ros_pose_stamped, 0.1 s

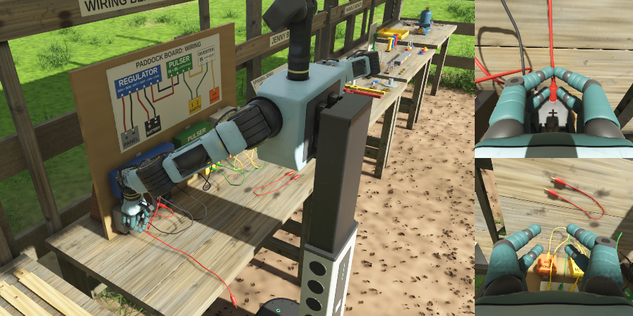R 296 -403 238, 7 2 -100, -18 98 1, 36, tips 19 -26 131, 19 26 131, -19 26 131, -19 -26 131. L 510 292 62, 2 1 -100, -2 100 1, 0, tips 19 6 128, 19 -7 129, -19 -12 130, -19 11 130. Base. Camera -445 1030 992, 49 -72 -49, -83 -56 -2
right_pose: {position: {x: 0.2959, y: -0.4031, z: 0.2378}, orientation: {x: -0.089, y: 0.995, z: 0.006, w: 0.034}}
right_gripper: {position: 0.0361}
right_thumb: {thumb_x: 0.0187, thumb_y: -0.0262, thumb_z: 0.1310}
right_index: {index_x: 0.0186, index_y: 0.0260, index_z: 0.1310}
right_middle: {middle_x: -0.0186, middle_y: 0.0258, middle_z: 0.1312}
right_ring: {ring_x: -0.0186, ring_y: -0.0258, ring_z: 0.1312}
left_pose: {position: {x: 0.5103, y: 0.2920, z: 0.0616}, orientation: {x: -0.008, y: 1.000, z: 0.003, w: 0.008}}
left_gripper: {position: 0.0000}
left_thumb: {thumb_x: 0.0188, thumb_y: 0.0064, thumb_z: 0.1285}
left_index: {index_x: 0.0186, index_y: -0.0068, index_z: 0.1288}
left_middle: {middle_x: -0.0186, middle_y: -0.0120, middle_z: 0.1301}
left_ring: {ring_x: -0.0186, ring_y: 0.0107, ring_z: 0.1301}
base: {forward: 0.0000, left: 0.0000, turn_left: 0.000}

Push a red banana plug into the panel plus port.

right_pose: {position: {x: 0.2959, y: -0.4029, z: 0.2378}, orientation: {x: -0.089, y: 0.995, z: 0.006, w: 0.034}}
right_gripper: {position: 0.0360}
right_thumb: {thumb_x: 0.0187, thumb_y: -0.0264, thumb_z: 0.1311}
right_index: {index_x: 0.0186, index_y: 0.0261, index_z: 0.1309}
right_middle: {middle_x: -0.0186, middle_y: 0.0258, middle_z: 0.1311}
left_pose: {position: {x: 0.5206, y: 0.2922, z: 0.0622}, orientation: {x: -0.008, y: 1.000, z: 0.003, w: 0.011}}
left_thumb: {thumb_x: 0.0188, thumb_y: -0.0115, thumb_z: 0.1176}
left_index: {index_x: 0.0186, index_y: 0.0216, index_z: 0.1090}
left_middle: {middle_x: -0.0186, middle_y: 0.0210, middle_z: 0.1081}
left_ring: {ring_x: -0.0186, ring_y: -0.0232, ring_z: 0.1072}
base: {forward: -0.0001, left: 0.0000, turn_left: 0.000}
